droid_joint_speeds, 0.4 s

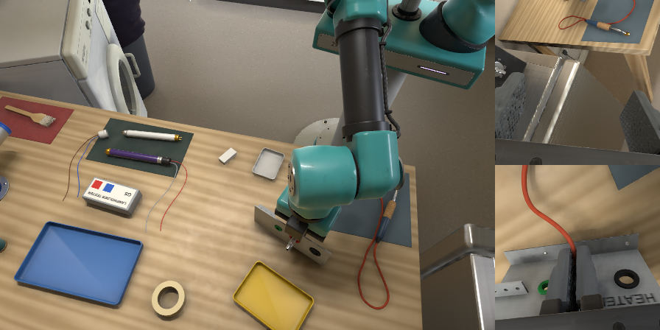R joints -16 67 60 -22 61 37, 791 -64 50, 0 0 -100, 17 99 0, 4. L joints 25 14 126 88 39 -9, 483 303 206, 71 -55 -45, -69 -38 -62, 94. Camera 1039 -56 628, -49 -23 -84, -41 91 -1

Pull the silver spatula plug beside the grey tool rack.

[0.00, 0.01, -0.03, 0.01, 0.02, -0.01, 0.81, 0.00, 0.00, 0.00, 0.00, 0.00, 0.00, 0.00]
